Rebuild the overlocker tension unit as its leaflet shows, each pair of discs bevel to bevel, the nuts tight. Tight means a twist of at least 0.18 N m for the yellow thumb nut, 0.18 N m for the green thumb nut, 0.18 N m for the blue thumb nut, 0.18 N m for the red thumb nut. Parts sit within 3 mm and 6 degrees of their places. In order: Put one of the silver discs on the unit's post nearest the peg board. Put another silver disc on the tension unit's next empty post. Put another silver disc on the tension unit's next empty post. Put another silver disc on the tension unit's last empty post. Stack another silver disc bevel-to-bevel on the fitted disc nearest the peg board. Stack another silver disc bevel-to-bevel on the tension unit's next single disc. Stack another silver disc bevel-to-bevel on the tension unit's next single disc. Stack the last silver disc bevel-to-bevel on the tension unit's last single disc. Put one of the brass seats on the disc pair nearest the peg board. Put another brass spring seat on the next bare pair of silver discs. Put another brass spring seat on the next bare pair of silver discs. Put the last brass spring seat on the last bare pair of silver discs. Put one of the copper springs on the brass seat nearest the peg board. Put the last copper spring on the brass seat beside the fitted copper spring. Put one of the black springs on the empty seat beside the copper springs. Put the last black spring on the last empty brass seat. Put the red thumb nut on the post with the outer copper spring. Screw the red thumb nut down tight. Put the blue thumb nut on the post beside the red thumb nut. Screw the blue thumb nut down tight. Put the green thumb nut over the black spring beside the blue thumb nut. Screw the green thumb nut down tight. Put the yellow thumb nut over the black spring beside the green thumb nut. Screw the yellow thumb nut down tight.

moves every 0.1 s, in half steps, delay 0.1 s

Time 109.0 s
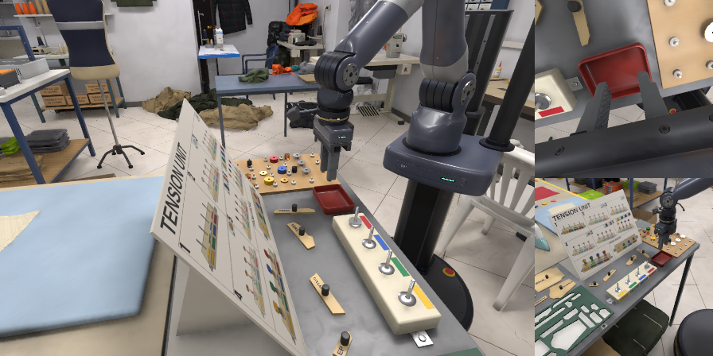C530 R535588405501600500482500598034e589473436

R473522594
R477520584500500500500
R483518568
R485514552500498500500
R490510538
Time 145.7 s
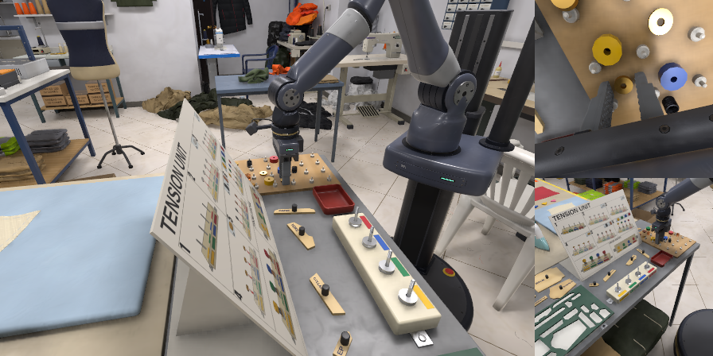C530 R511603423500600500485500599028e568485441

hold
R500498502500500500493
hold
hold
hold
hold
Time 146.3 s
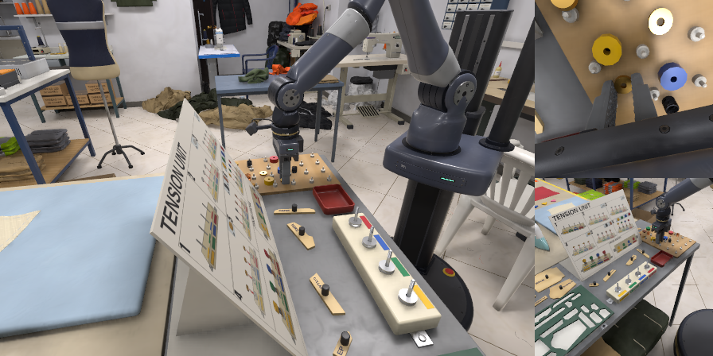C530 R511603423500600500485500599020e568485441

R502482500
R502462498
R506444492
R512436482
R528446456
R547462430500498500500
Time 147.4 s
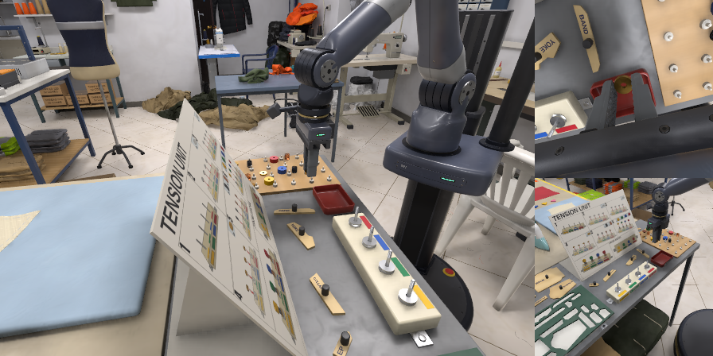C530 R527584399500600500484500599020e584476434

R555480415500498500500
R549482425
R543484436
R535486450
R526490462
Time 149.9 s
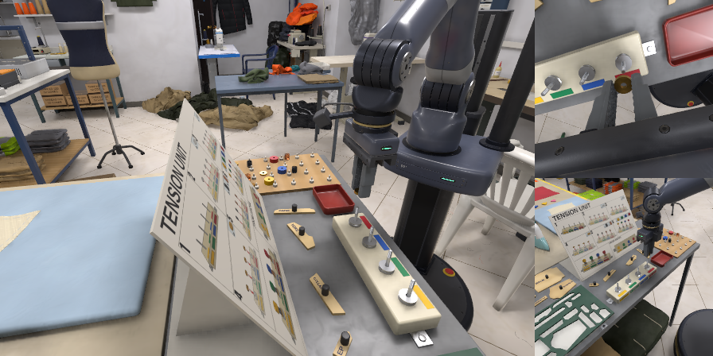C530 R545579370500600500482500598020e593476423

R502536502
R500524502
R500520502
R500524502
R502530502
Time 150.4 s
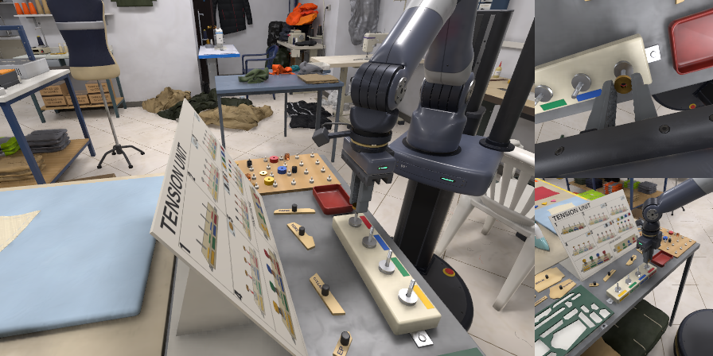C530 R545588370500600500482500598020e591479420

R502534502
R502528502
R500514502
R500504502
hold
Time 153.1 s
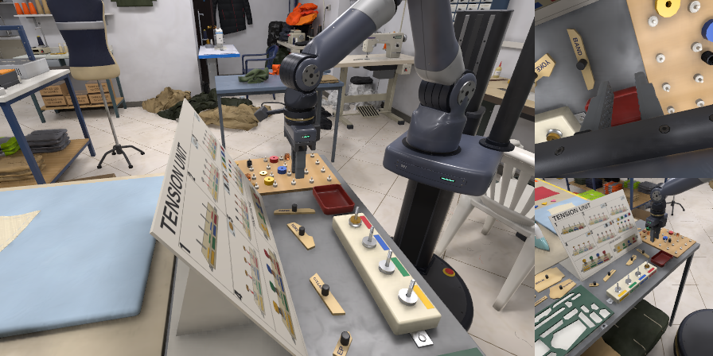C530 R516588407501600499485501599028e577480437

R439520581500502502500
R447518571
R457514556500502500500
R468512544
R478508532
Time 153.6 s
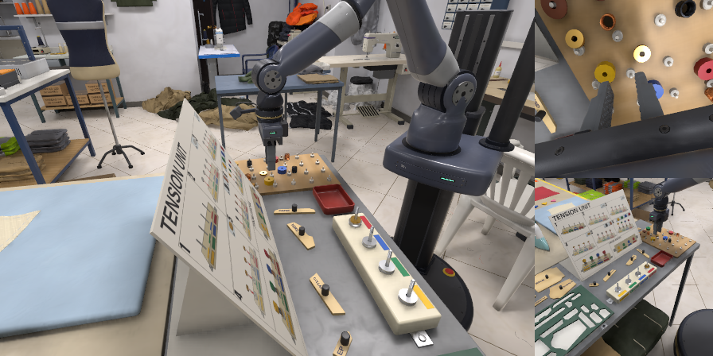C530 R501594427500600499486501599028e567486445

R486504522
R492502514
R496500508
hold
hold
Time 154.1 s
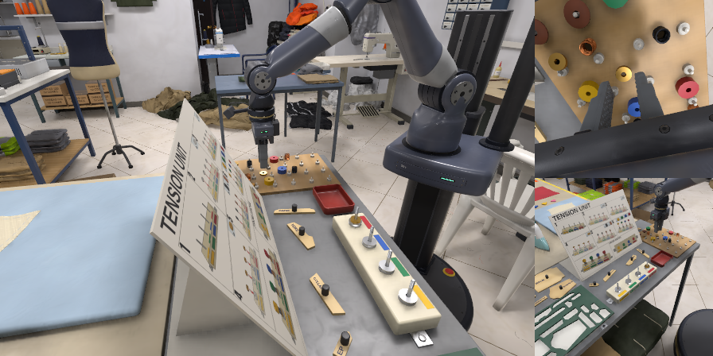C530 R497595433500600499487501599028e564488447

R500498500
hold
R502502500
R502512500
R502522500
R502528500
R502528500
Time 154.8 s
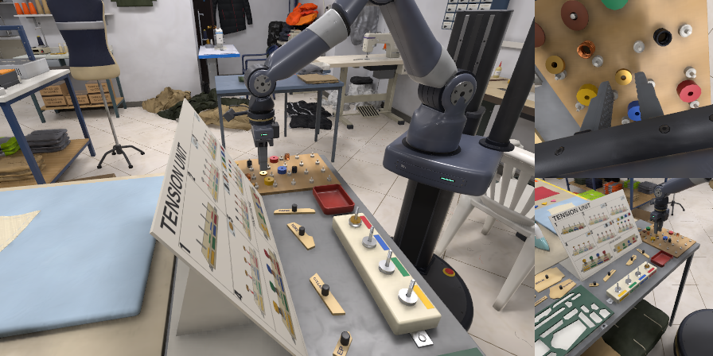C530 R497598433500600499487501599028e562489447

R502520500
R502510502
hold
R502500500
R502500500500502502493
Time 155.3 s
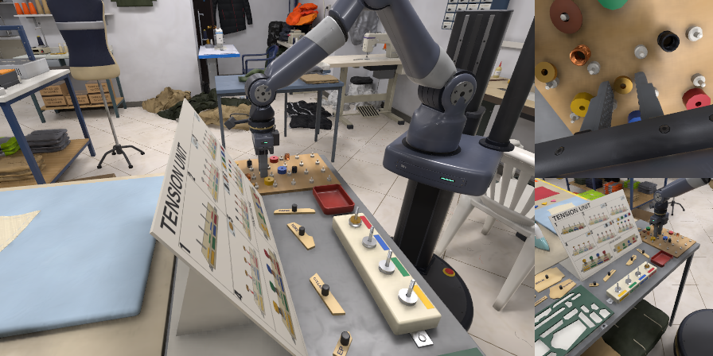C530 R497603433500600499487501599028e561491447

hold
R500498502500500500500
R500498500500500500493
hold
hold
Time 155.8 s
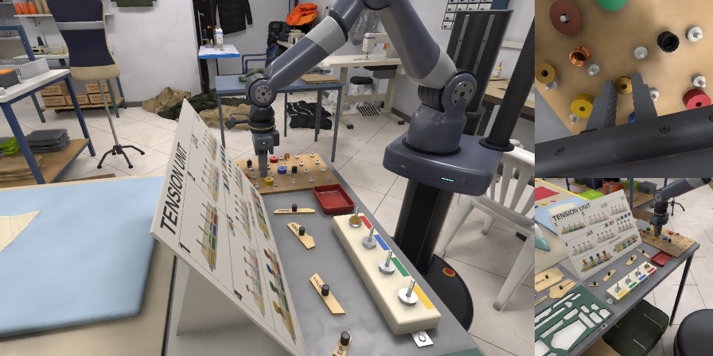C530 R496603433500600499488501599020e561491447

hold
R502498502500500500493
R502498502500500500504
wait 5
R502500500
R502500498
hold
hold
R502498500
hold
R502496500
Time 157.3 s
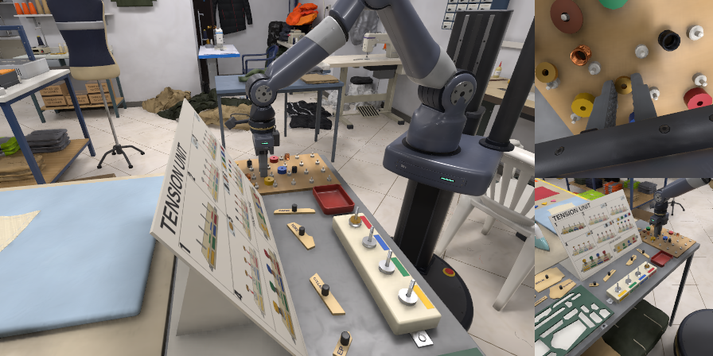C530 R497603433500600499488501599019e561491447

R502480500
R502462500
R508442490
R518436476500498500500
R535448448
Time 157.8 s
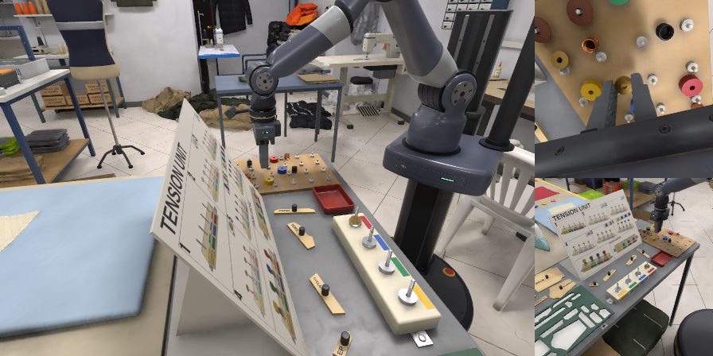C530 R498593431499600499487501599019e564487447

R551466425
R561476411500498498500
R563480409
R563482407500498500500
R561480409
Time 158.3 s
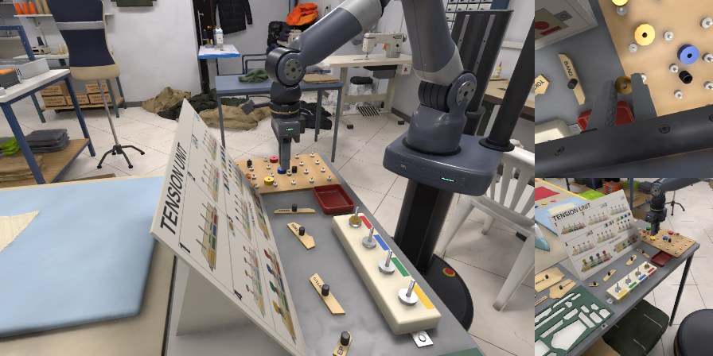C530 R512585409500600500486500599019e575480439

R561480409
R561480409
R561482407498498498500
R561482409
R563484409500498500500
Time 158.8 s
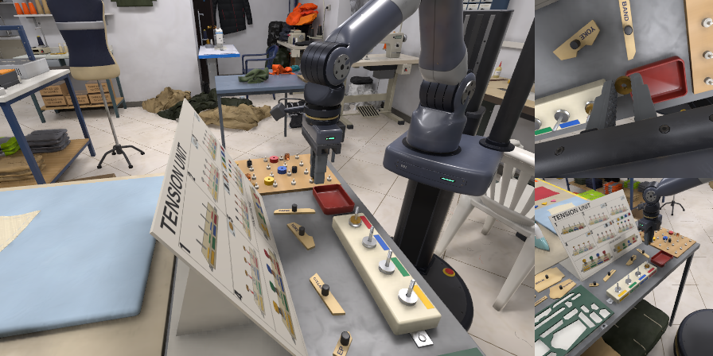C530 R529580384500600500485500599019e584478429

R561486411500498500500
R557492417
R547494428498498500500
R539496442
R530496456
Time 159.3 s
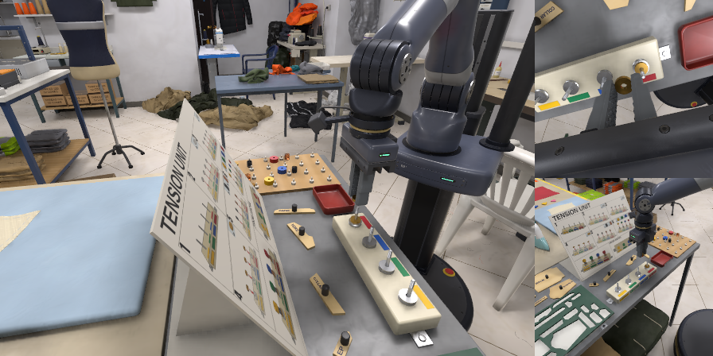C530 R543578361500600500483500599019e591480419

R522496468
R516498480
R510498488
R504498494
R502498498
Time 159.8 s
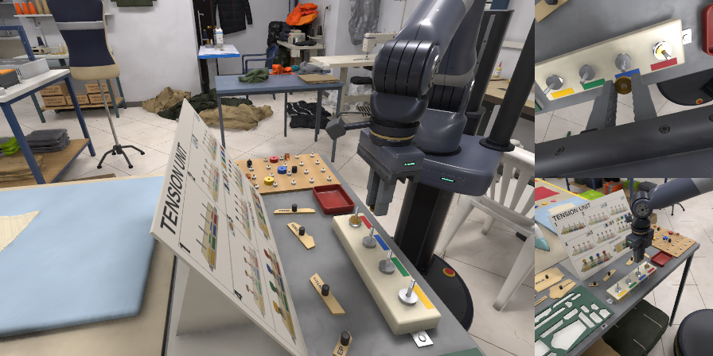C530 R548578354500600500483500599019e593481415

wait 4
R500498504
hold
hold
hold
R500512502
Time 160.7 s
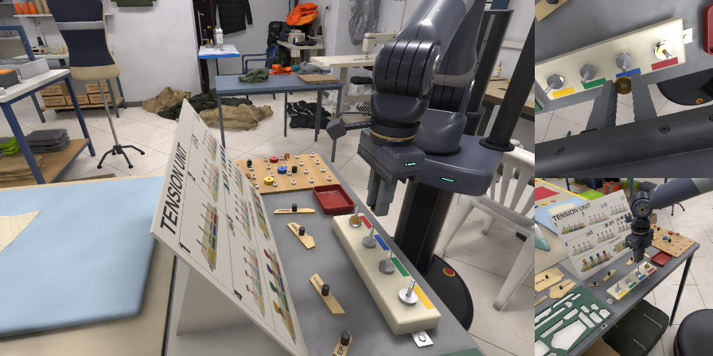C530 R548578354500600500483501599019e593481415

R500526502
R500536502498500500500
R500538502
R500530504
R500522504
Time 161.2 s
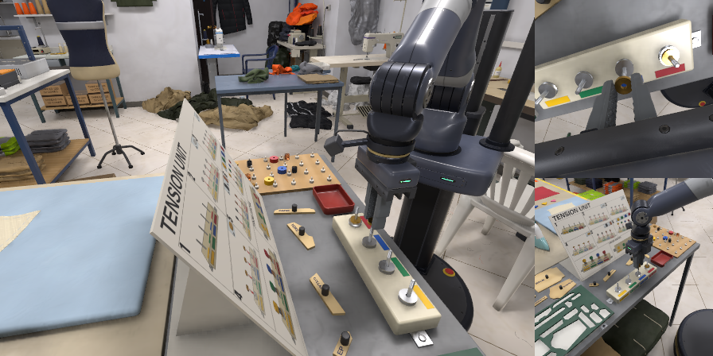C530 R548586354500600499483501599019e591483413

R500522502
R502526502
R502530502
R500530502
R500522502
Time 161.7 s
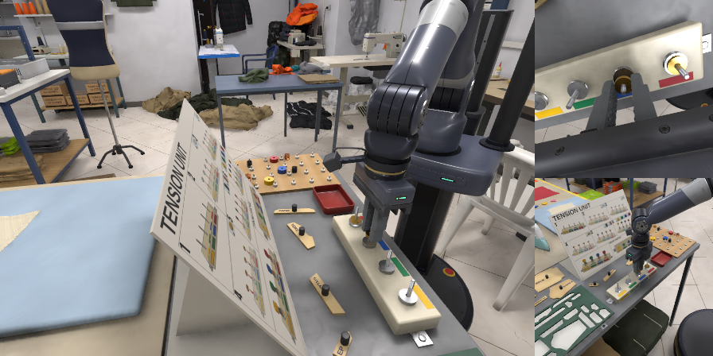C530 R548593354500600499483501599019e590486411

R500510502
hold
hold
hold
R502498502500498500510
R502498502500498500509
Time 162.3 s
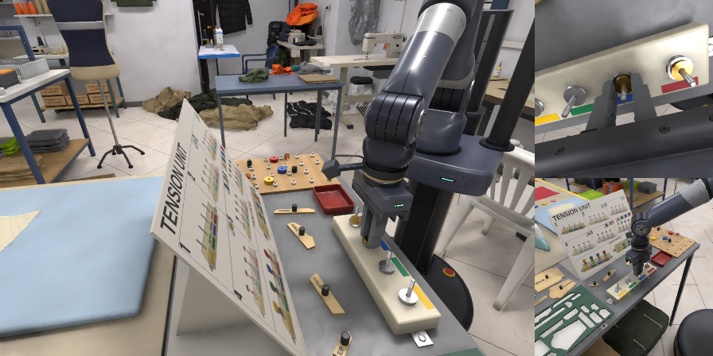C530 R548595354500600499483501598019e589487409

hold
hold
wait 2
R500482502
R500462502
R498434506
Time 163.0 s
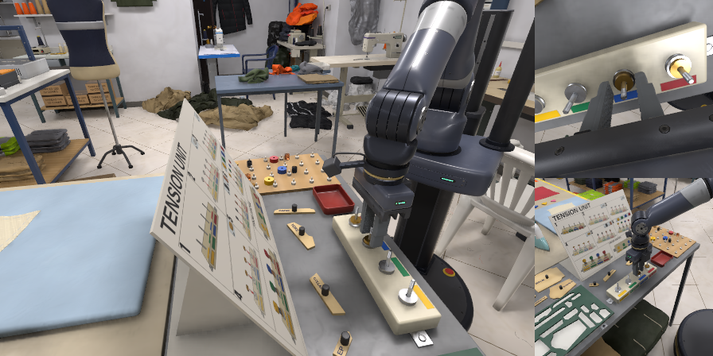C530 R548593354500600499482501598028e589487410

R492420512
R472436538
R449466567
R437494581
R435504583
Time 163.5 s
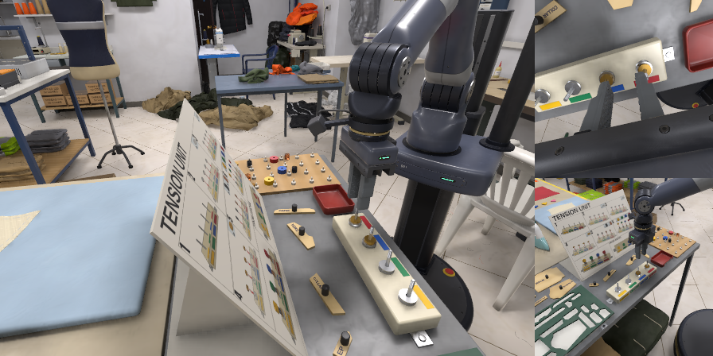C530 R540579364500600499482501598028e590480419

R435510585
R435512585
R437514585
R437516585
R437516583
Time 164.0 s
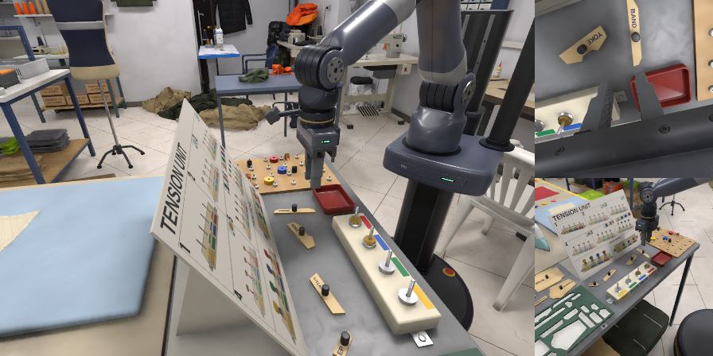C530 R523582387500600499482502598028e582480428

R435516583
R435516585
R437516585
R437516583
R437516583502502500500
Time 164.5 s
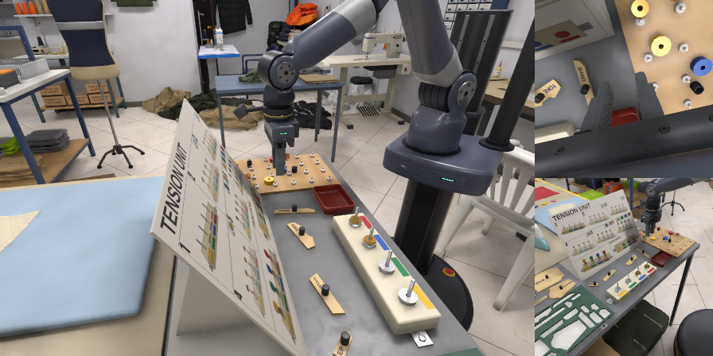C530 R505587409500600499482501598028e572483437

R437516583
R435516583
R437516583
R439516579
R445514571
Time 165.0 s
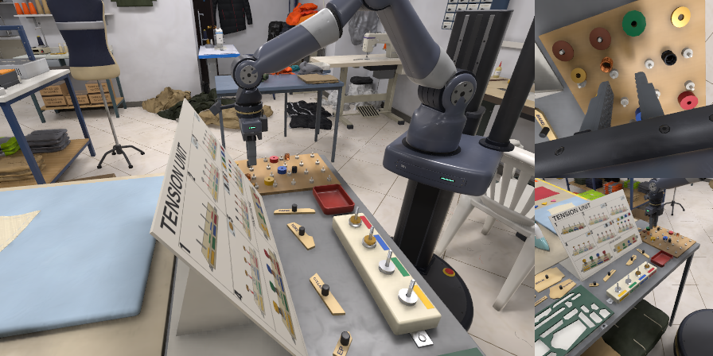C530 R488592432501600499483501598028e561491446

R453512562
R466508548
R474506538
R480504528
R486504520
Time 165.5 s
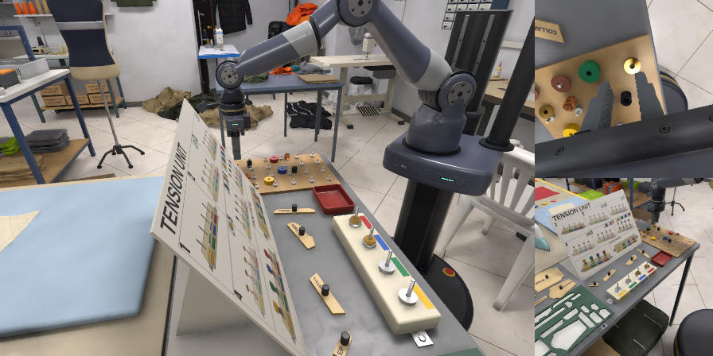C530 R477595446500600499483501598028e553499453

R494500510
R498500506
hold
R500498502
hold
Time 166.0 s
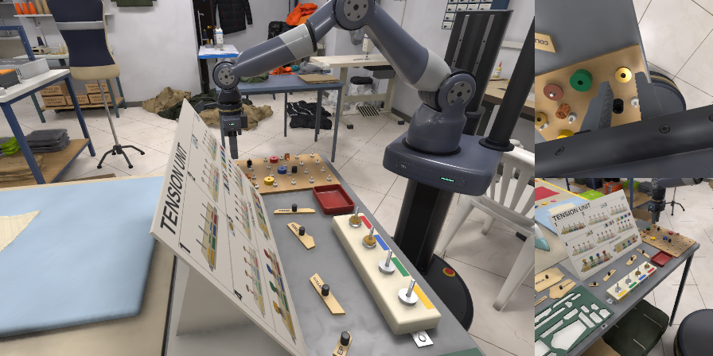C530 R475595448500600500483500598028e551501454

hold
hold
hold
R504498498
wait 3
R502512500
R504524500
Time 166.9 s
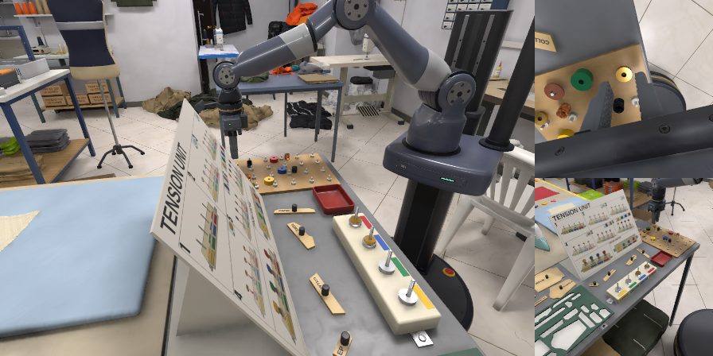C530 R475595448500600500483500598028e551501454

R504530500
R502528500
R502520500
R502510500
hold
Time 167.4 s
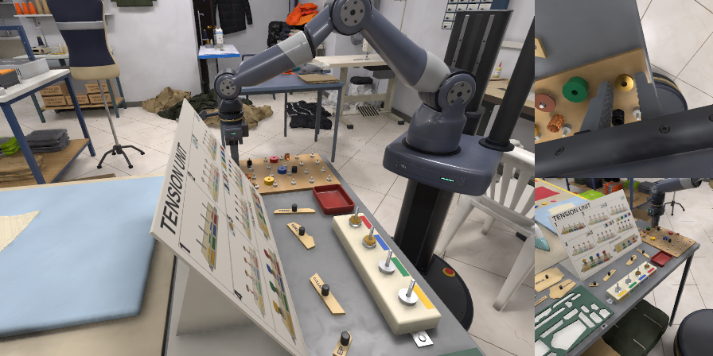C530 R475602448500600500483500598028e549504454

hold
R502498502500500500493
hold
hold
R502498500500500502493
